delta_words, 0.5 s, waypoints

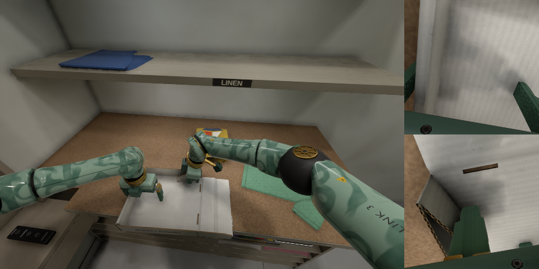R -51 555 368, -22 98 1, -2 1 -100, 0. L -216 568 305, 1 100 0, 100 -1 -6, 109. Base. Head 6 40. Camera 583, 0 64 76, 100 0 0

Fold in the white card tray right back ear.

R left 5 away 11 tipaway 0 open 2 L down 5 tipleft 1 open 1 B500500500
